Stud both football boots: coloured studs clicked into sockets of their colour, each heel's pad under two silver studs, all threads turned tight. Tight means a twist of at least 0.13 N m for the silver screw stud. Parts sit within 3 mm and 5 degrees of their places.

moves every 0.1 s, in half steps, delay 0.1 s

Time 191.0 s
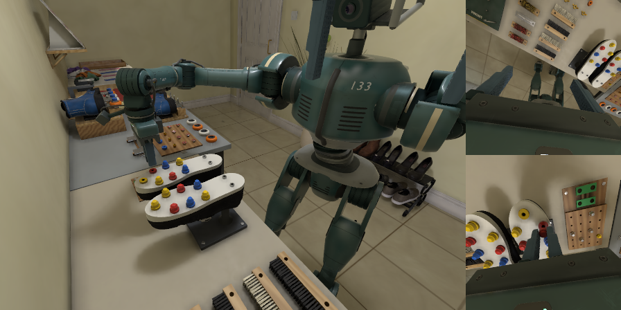C531 R442586383500600500447500585015e456541456 L533511308500600500426500568110e601481330

R500522500
R500524500
R500528500
R500530500
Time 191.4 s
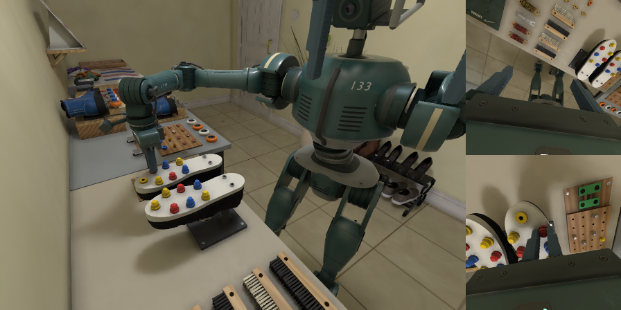C531 R443590383500600499447500585015e456542457 L533511308500600500426500568110e601480330

R500534503
R500526503
R500514503
R501506502
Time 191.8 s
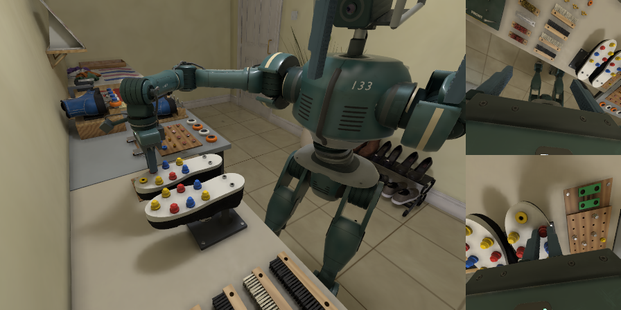C531 R443590383499600499447500585015e456543457 L533511308499600500426500568110e601480330

R501498502
hold
hold
hold
R501496502
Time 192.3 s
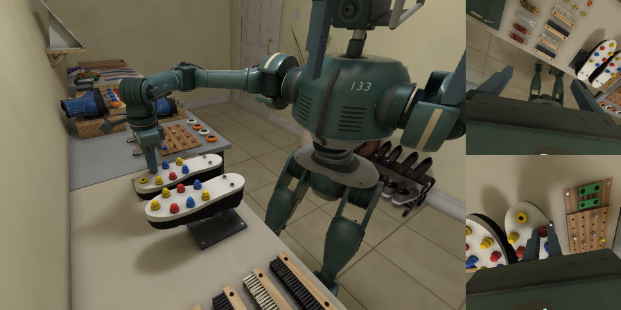C531 R443590383499600500447500585015e456543457 L533511308500600500426500568110e601481330

R501494502
hold
hold
R501494502502500499511
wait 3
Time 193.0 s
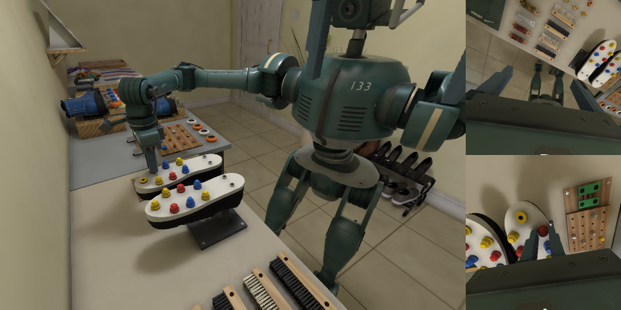C531 R443589383500600500447500585026e456542457 L533511308500600500426500568110e601480330

R497486500
R498462501
R503456523
R509472561
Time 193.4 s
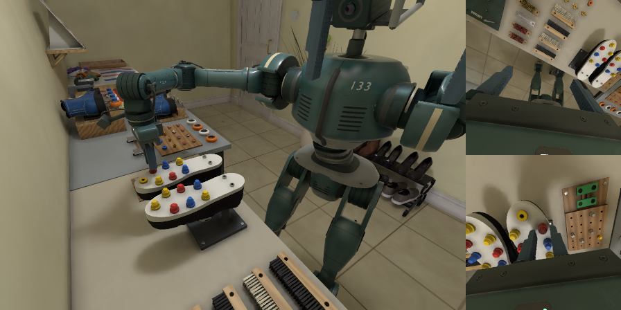C531 R442584383500600500447500584026e456540458 L533511308500600500426500568110e601480330

R510496590
R509518598
R511534600
R511542597
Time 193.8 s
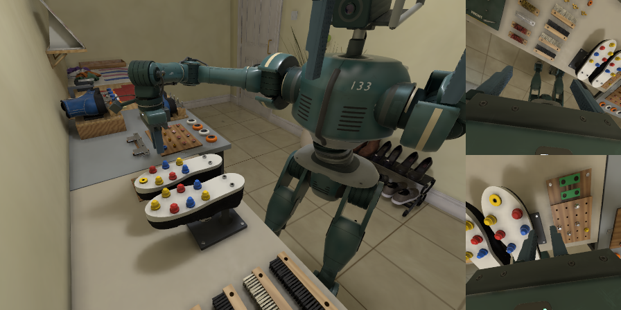C531 R444584403500600500447500585026e462542478 L533511308500600500426500568110e601481330

R511546597
R510552596
R509556591
R509560588
